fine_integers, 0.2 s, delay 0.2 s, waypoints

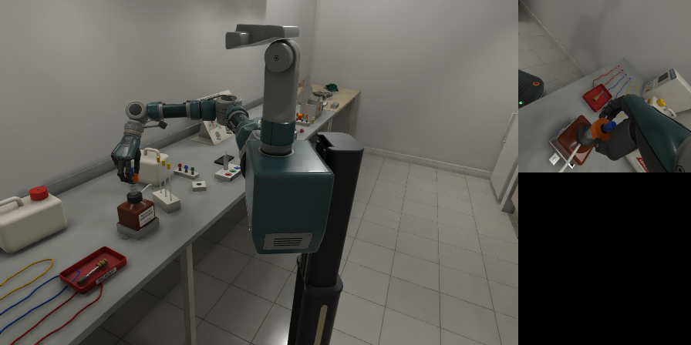R 475 -390 224, 0 -1 -100, 29 96 -1, 34, tips 14 22 124, 24 71 125, 6 72 125, -10 43 56, -22 42 51. Base. Camera 179 655 745, -12 -89 -43, -99 11 5
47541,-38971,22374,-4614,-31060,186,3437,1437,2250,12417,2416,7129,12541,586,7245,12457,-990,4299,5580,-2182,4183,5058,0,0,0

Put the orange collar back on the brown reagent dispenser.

47621,-38680,22207,-16192,-26983,107,2059,1729,3976,12014,2328,6443,12422,559,6492,12261,-1001,4321,5568,-2146,4185,5048,49,19,3
